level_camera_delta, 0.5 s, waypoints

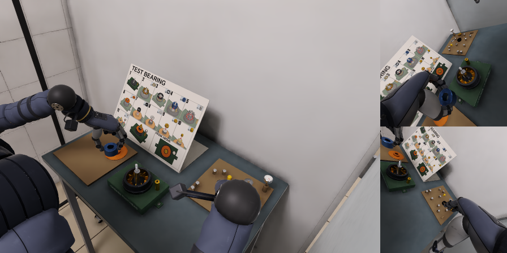R 103 535 348, 1 100 0, 19 0 98, 96, tips 15 -12 123, 21 106 124, 4 106 125, -13 107 122, -28 104 102. L -229 586 622, 0 100 0, -94 0 -34, 37, tips 15 -20 124, 24 -72 125, 6 -72 125, -10 -42 56, -22 -42 51. Base. Camera 1568, 4 62 79, 100 -6 0

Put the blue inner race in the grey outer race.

R500500500500500500500t500500500 L591494451500500500486t502476494i498511497m500511496r500499499l500500500 B500500500
